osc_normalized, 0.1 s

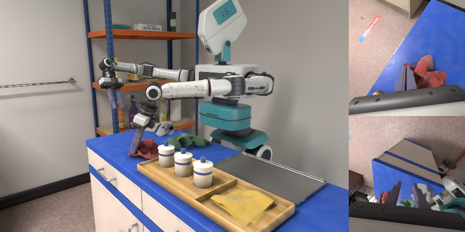R 529 -328 125, 1 51 -86, -97 -20 -13, 40. L 664 76 29, 23 -28 -93, -76 -65 0, 2. Base. Camera 1114 934 404, -59 -77 -24, -79 61 -1

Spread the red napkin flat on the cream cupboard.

[0.002, 0.002, 0.003, 0.012, 0.000, -0.005, 0.38, -0.010, -0.003, 0.055, -0.001, 0.008, 0.013, 0.92, 0.000, 0.000, 0.000]
